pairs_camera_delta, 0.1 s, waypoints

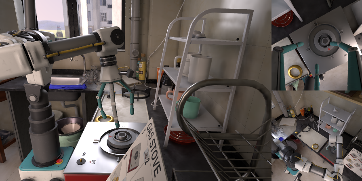R -68 104 675, 13 96 26, -83 25 -50, 112, tips 0 -62 199, 55 31 200, -54 32 200. Base. Camera 465, 3 -95 -32

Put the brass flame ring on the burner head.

position x=-22 y=-33 z=+49 rotation rx=+0.3 ry=+8.6 rz=-8.1 grip=+1 thumb thumb_x=+0 thumb_y=-1 thumb_z=+0 index index_x=+0 index_y=+0 index_z=+0 middle middle_x=-1 middle_y=+0 middle_z=+0 | base forward=+0 left=+0 turn_left=+0.0
